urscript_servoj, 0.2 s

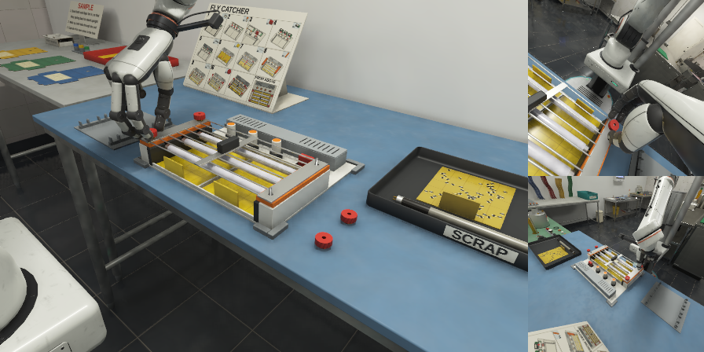R joints -21 25 91 -36 125 150, 462 162 83, -1 -2 -100, -99 -10 1, 26, tips 16 43 176, 34 87 177, 8 93 179, -15 61 80, -32 59 73. Torso joints 416. Base. Camera 77 -470 380, 66 55 -50, 65 -76 1
servoj([-0.3600, 0.4384, 1.5927, -0.6228, 2.1854, 2.6161])
rq_move(207)
set_thumb([0.016, 0.043, 0.176])
set_index([0.034, 0.087, 0.177])
set_middle([0.008, 0.093, 0.179])
set_ring([-0.015, 0.061, 0.080])
set_little([-0.032, 0.059, 0.073])
set_torso([0.416])
set_base([0.000, 0.000, 0.0000])

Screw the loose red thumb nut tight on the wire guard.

servoj([-0.3589, 0.4200, 1.5711, -0.6841, 2.2578, 2.5516])
rq_move(178)
set_thumb([0.021, 0.036, 0.177])
set_index([0.033, 0.098, 0.178])
set_middle([0.008, 0.097, 0.178])
set_ring([-0.015, 0.060, 0.087])
set_little([-0.031, 0.057, 0.078])
